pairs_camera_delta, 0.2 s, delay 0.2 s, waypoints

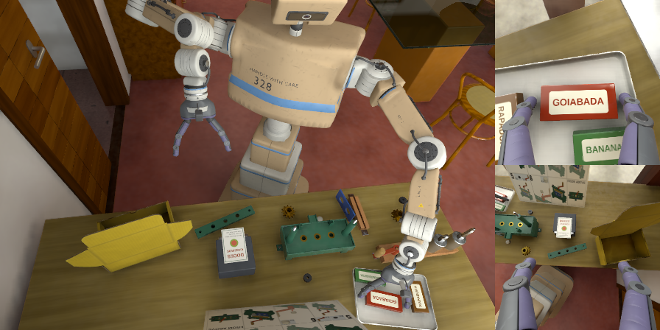R -129 -45 854, 3 88 47, -99 10 -13, 126, tips 0 -74 146, 0 74 147. L 443 436 976, -14 86 49, -98 -19 7, 126, tips 0 74 146, 0 -74 146. Base. Camera 1047, 5 -56 -82

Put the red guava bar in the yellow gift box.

R: position x=+0 y=+0 z=+0 | L: position x=+0 y=-1 z=-2 rotation rx=-0.4 ry=+0.0 rz=+0.1 grip=-6 thumb thumb_x=+0 thumb_y=-5 thumb_z=+0 index index_x=+0 index_y=+6 index_z=+0 | base forward=+0 left=+0 turn_left=+0.0
